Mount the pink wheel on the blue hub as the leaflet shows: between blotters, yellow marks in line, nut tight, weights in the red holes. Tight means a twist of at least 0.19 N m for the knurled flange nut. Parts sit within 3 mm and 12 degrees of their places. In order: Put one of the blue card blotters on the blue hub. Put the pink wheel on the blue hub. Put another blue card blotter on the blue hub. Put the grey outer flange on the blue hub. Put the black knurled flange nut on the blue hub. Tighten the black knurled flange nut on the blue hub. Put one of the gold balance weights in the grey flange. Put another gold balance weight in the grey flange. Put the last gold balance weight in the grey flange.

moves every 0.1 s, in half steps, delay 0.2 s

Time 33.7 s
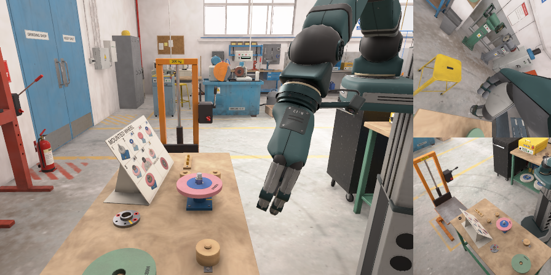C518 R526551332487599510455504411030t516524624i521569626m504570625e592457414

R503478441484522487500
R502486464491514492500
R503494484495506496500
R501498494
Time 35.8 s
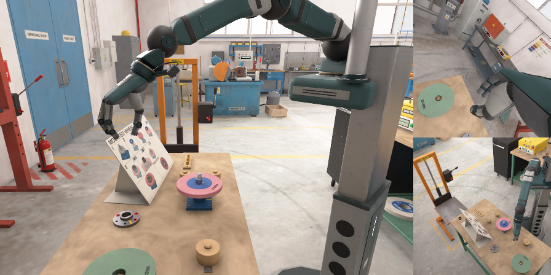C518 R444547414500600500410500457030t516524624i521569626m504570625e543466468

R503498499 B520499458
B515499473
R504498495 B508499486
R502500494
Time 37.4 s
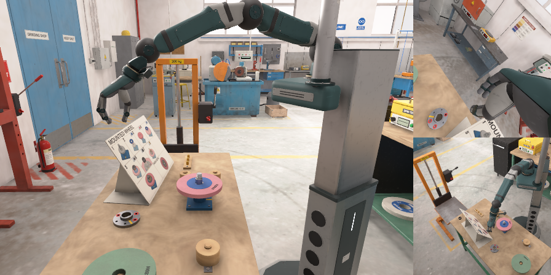C518 R428553452500600500404500472030t516524624i521569626m504570625e535474487

R502548501e500546500
R500546500e500546500
R500540500e500544500
R500542500e500544500
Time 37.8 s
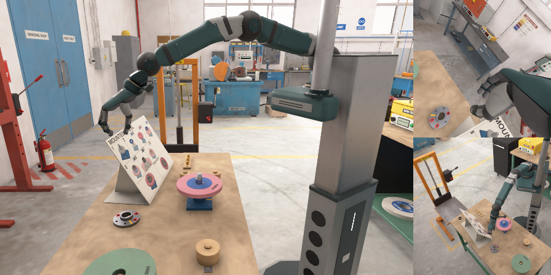C518 R428563452500600500404500472030t516524624i521569626m504570625e535481487

R502546501e500544500
R502544501e500544500
R500542500e500544500
R500544500e500546500
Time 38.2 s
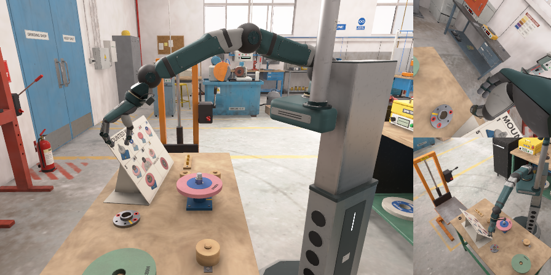C518 R428572452500600500404500472030t516524624i521569626m504570625e535491487

R500548500e500546500
R500540500e500542500
R500540500e500540500
R502536501e500538500
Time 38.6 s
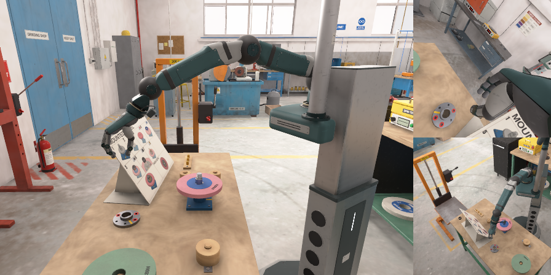C518 R428582452500600500404500472030t516524624i521569626m504570625e535500487

R502540501e500542500
R500546500e500546500
R500544500e500546500
R500542500e500544500
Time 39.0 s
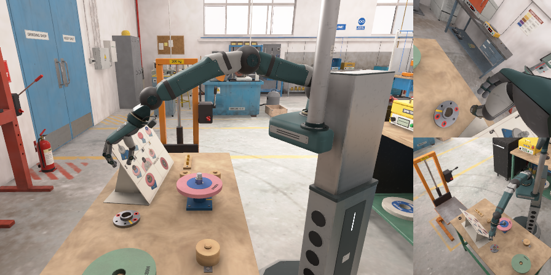C518 R428590452500600500404500472030t516524624i521569626m504570625e535508487

R502544501e500544500
R502546501e500546500
R500544500e500546500
R500544500e500546500
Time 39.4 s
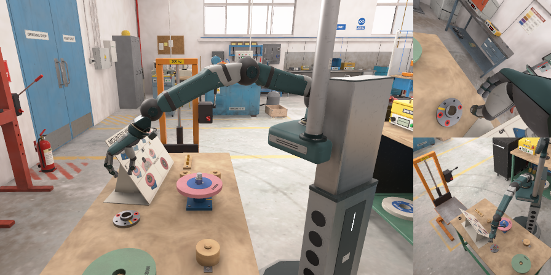C518 R428599452500600500404500472030t516524624i521569626m504570625e535518487

R500544500e500546500
R500544500e500544500
R500540500e500540500
R500532500e502536501
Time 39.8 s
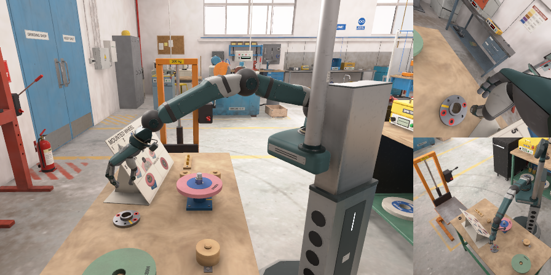C518 R428610452500600500404500472030t516524624i521569626m504570625e535530487

R502524501e502530501
R502514501e502518501
hold
hold
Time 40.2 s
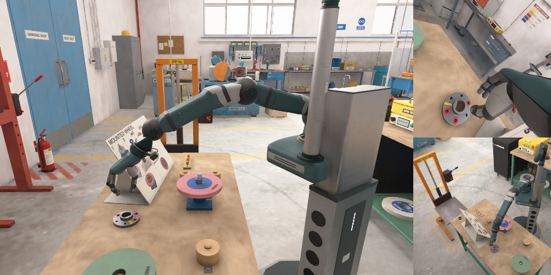C518 R428616452500600500404500472030t516524624i521569626m504570625e535535487

hold
hold
R499502502
Ri500501500
Rt499496501i499507501m500495498
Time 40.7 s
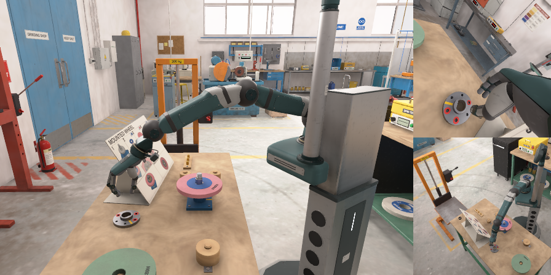C518 R428616452500600500404500472030t516524624i521569626m504570625e535536487

Rt499484502i498519502m501483486
Rt500473501i496526500m502474465
Rt500469498i495526497m502481461
Ri496519496m501492467
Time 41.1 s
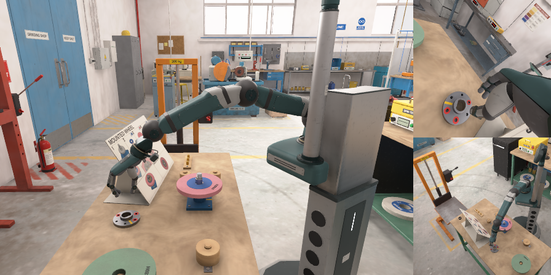C518 R428617452500600500404500472040t515515626i520582628m504558616e535536487

Rm501498485
Rt500496499m500498493
Rm500500496
hold
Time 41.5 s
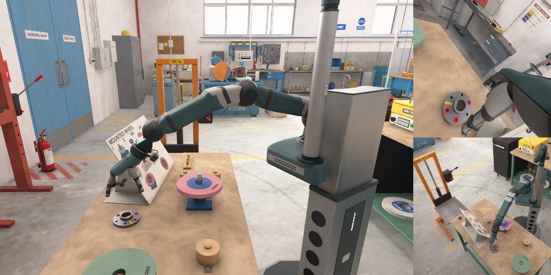C518 R428617452500600500404500472070t515489624i515605624m506544578e535536487

hold
hold
R502502501491512501500t500506501i500488502
R502506501480524502500t500511501i500483502
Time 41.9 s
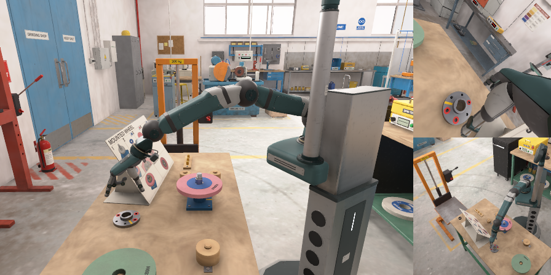C518 R428617452500600500404500472072t515488623i515606624m506543574e535536487

R502510501467538506500t500515501i500484501
R503514503456548505500t500513500i500489500
R503518503447556506500t500512500i500496500
R505520504441556505500t500506500i500495500
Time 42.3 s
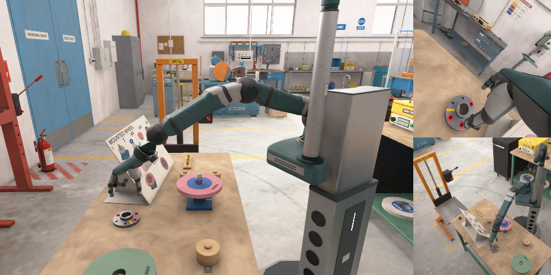C518 R428618452496599483400495492050t515501625i515589625m506543574e536533488

R506520502446550505500t500506500i500496500
R506520502455538503500t500502500i500498500
R501526503469526502500t500506500i500494500m500500498
R501530503482514501500t500501500i500498500m501500500
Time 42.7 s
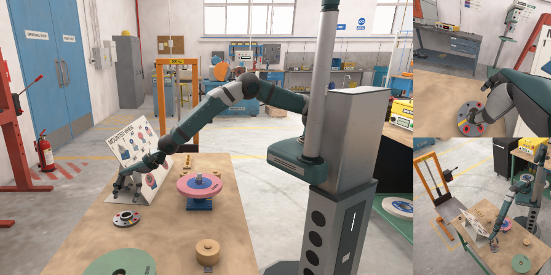C518 R429622451479584449406497534038t515511624i515583626m506543574e537530489

R502528501t500504500i500494500m500500499
R500520500t500499500i500502500m500500501
R500514500500500500500i500502500
R500510500
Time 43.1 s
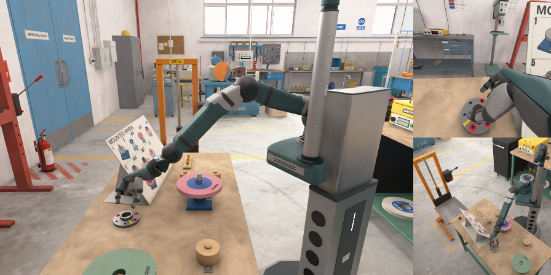C518 R428627451475579444408500540032t515513624i515578626m506544573e536533489

R500506500
hold
hold
hold
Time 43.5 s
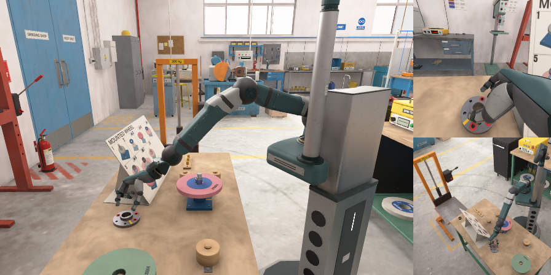C518 R428629451475579444408500540035t515512624i515581626m506544574e535534489

hold
R501516503
R503532503
R503538503
R504532502
R502526501
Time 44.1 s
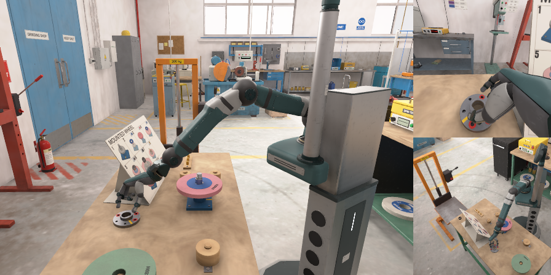C518 R429632451475579444409500540035t515512624i515581626m506544574e535536489

R502522501
R500514500
R500508500
hold
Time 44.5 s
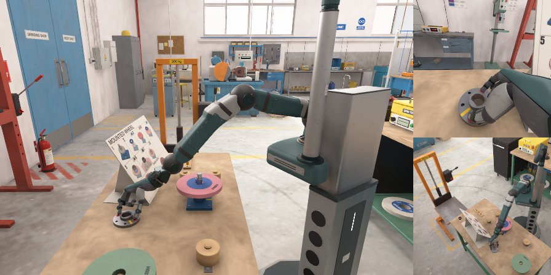C518 R429638451475579444409500540035t515512624i515581626m506544574e533540489

R502504501
hold
hold
Rt499505500i500495500
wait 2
Rt500504500i500499500
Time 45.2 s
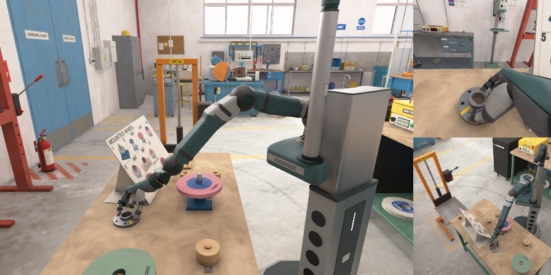C518 R429639451475579444409500540032t515515624i515580626m506544574e533541488

Rt500504500
Rt500504500
Rt500505500i500499500
hold
Rt500505500i500499500
Rt500505500i500500499
hold
Rt500505500
Rt500505499
Rt500505500
Rt499500500i500499501
Rt500508498i501491500m500500499
R497504503t500517496i501483498m500500497
Rt501524494i502476496
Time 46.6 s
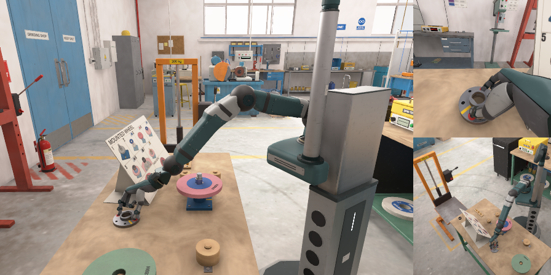C518 R429639451476579444408500540027t516521625i515581625m506544574e533541488

Rt501524494i502477496m500500497
R497500501504498500500m500500497
R498496499510492496500m500500497
R495494496523482492500m500500497
R493494495535470489500
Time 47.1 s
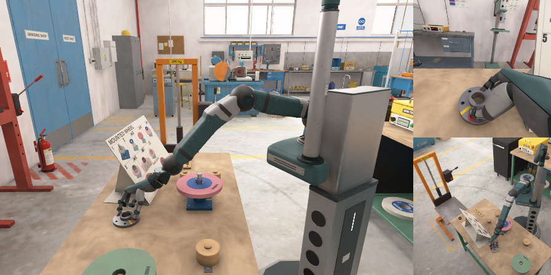C518 R429639451477580445408500539027t516520625i515580625m506544570e533541488

R494494493546458489500m500500497
R496494494550448491500
R497496492549442497500m500500497
R499498491547440502500
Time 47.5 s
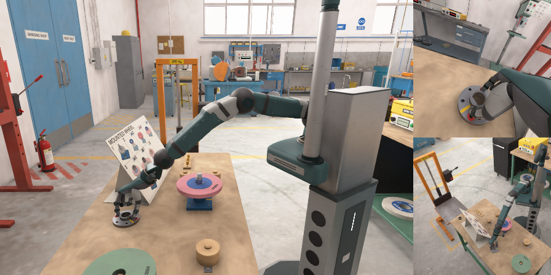C518 R428638451494594466401500516027t518520625i515580626m506544566e533543488

R499500491545438506500t499525493i502478495m500501498
R501502492543438512500t499525493
R503502493539442515500m500501499
R505502493536446517500
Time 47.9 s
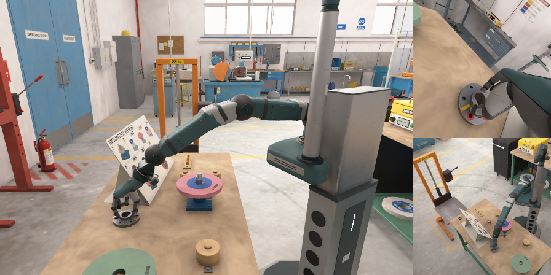C518 R428638450501600499404500473021t518524624i515576625m506544564e532549486

R504504495526460515500
R503504497517474511500
hold
R501504498503496503500
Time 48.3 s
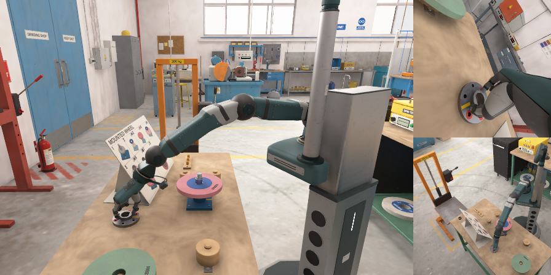C518 R429638450487597519418500443021t519525624i514577625m506545563e533548484

hold
R499504497499500502500
hold
Rt498521494
Rt498516496i503483497
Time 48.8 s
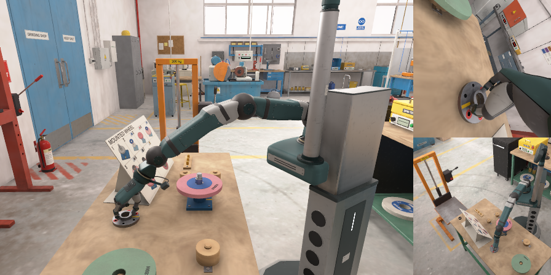C518 R429638450485597521420501440021t518525624i514577625m506545563e533548484

Rt499505499i501494499
R498504499t500499500i500501500
Rt500497500i499503500
R497506501t500495500i499505500
Rt498490500i500505500m500499505
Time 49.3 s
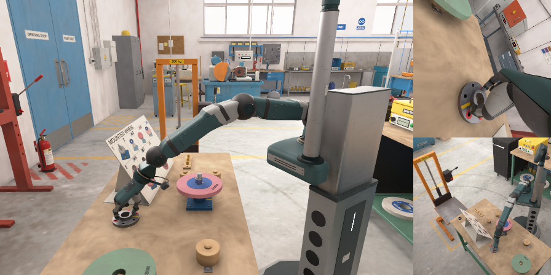C518 R428638450485597521420501440023t518524624i515578625m506545563e533548484

R498506504t497488500i501501500m500498507
Rt496488500i501498500m500498508
R497500501496504498500t498495500m500500506
R497500501491514496500t498497501m500501504
